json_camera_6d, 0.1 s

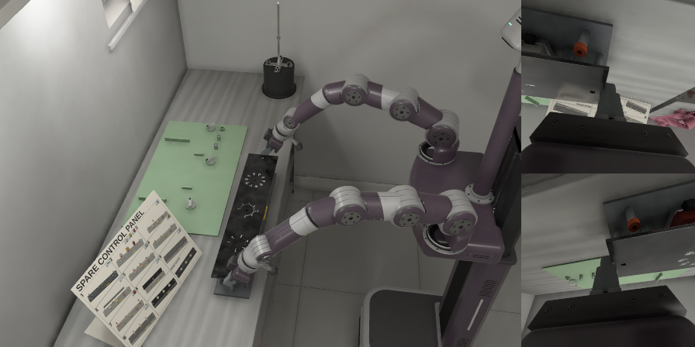R 14 -80 2081, -47 54 69, -20 70 -69, 0. L -100 341 1654, -48 57 67, -19 67 -71, 0. Base. Camera 2309, -3 -72 -69
{"right": {"position": [0.014, -0.080, 2.081], "rotation": [0.858, 0.464, 0.219, -0.203, 0.699, -0.685], "gripper": 0.000}, "left": {"position": [-0.100, 0.341, 1.654], "rotation": [0.856, 0.470, 0.215, -0.190, 0.673, -0.715], "gripper": 0.000}, "base": [0.000, 0.000, 0.000]}

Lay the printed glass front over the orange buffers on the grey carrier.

{"right": {"position": [0.012, -0.068, 2.082], "rotation": [0.861, 0.461, 0.214, -0.195, 0.690, -0.697], "gripper": 0.000}, "left": {"position": [-0.100, 0.343, 1.668], "rotation": [0.854, 0.472, 0.219, -0.198, 0.684, -0.702], "gripper": 0.000}, "base": [0.000, 0.000, 0.000]}
